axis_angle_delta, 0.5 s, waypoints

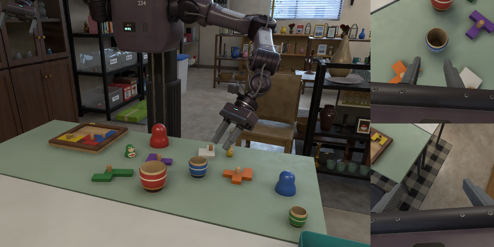R 302 -509 391, 64 22 -73, 54 -81 23, 110. L 482 481 91, 52 -39 -77, -60 -80 0, 42. Base. Camera 1236 663 446, -87 -34 -36, -37 93 0

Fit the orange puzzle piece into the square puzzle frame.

right position: 0.0 0.0 0.0; rotation: -0.26 -0.96 -0.06 0.1
left position: -0.1 7.3 -1.9; rotation: 0.00 0.01 1.00 6.8
base: 0.0 0.0 0.0
